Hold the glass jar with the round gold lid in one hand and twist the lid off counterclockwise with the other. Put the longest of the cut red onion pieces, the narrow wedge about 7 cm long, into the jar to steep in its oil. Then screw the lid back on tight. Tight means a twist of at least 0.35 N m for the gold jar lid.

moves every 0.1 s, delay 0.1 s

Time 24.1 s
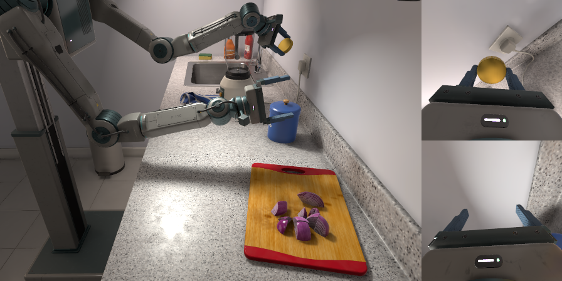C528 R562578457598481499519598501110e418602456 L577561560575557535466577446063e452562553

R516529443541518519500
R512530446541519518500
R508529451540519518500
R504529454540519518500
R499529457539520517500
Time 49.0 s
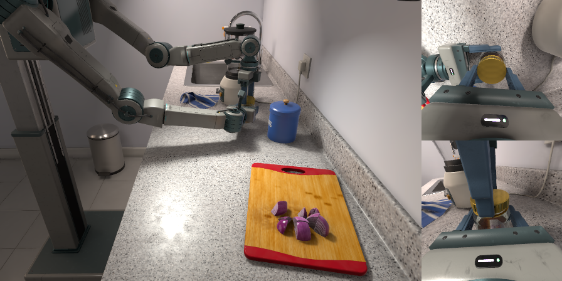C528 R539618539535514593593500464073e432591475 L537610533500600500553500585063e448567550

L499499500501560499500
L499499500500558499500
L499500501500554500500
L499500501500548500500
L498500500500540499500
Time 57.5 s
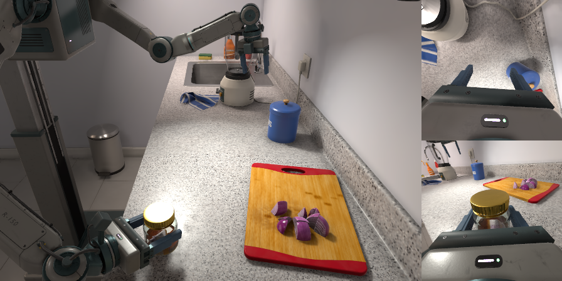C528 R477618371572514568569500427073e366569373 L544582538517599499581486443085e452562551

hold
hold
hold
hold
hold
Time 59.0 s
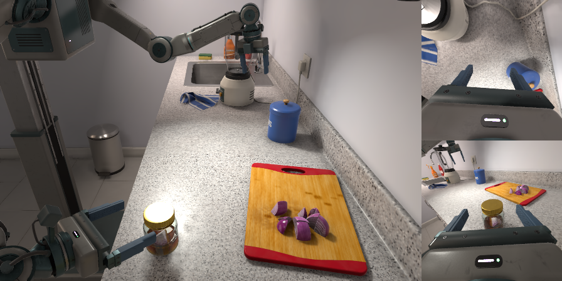C528 R464603359572514568568500427110e360546362 L544582538517599499581486443085e452562551

hold
hold
hold
hold
hold
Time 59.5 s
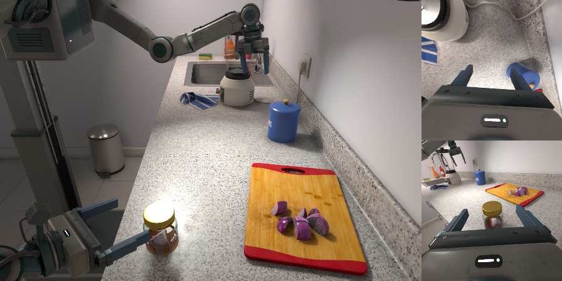C528 R462601357572514568568500427110e360539359 L545582538517599499581486443085e452561551

hold
R498497502
R497497502
hold
hold
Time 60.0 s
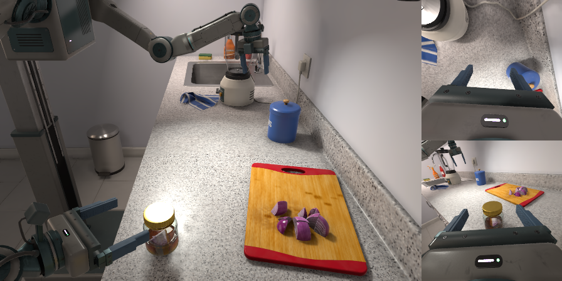C528 R462600357572514568568500427110e360539359 L544582538517599499581486443085e452562551

hold
hold
hold
hold
hold
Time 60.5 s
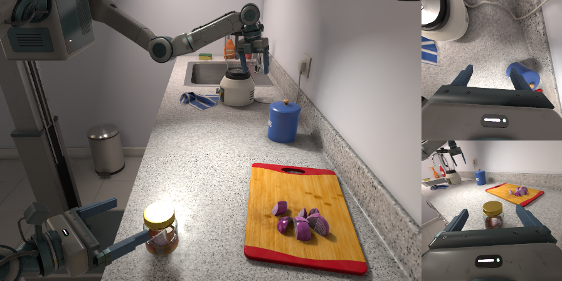C528 R462600357572514568568500427110e360539359 L544582538517599499581486443085e452562551

hold
hold
hold
hold
hold
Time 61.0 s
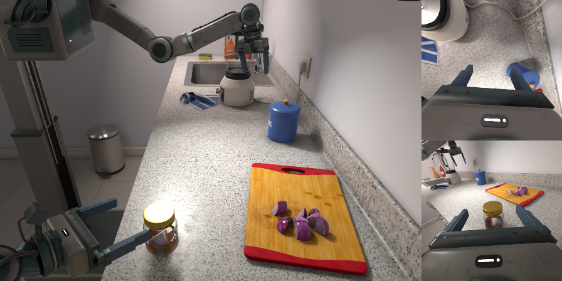C528 R462600357572514568568500427110e360539359 L544582538517599499581486443085e452562551

hold
hold
hold
hold
hold
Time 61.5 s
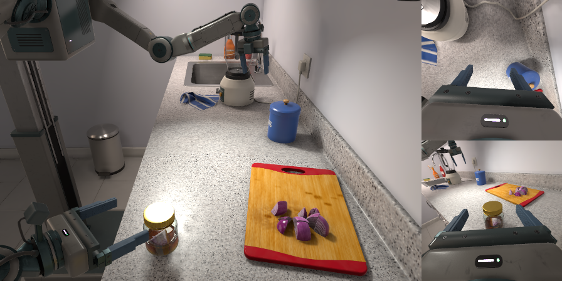C528 R462600357572514568568500427110e360539359 L544582538517599499581486443085e452562551

done
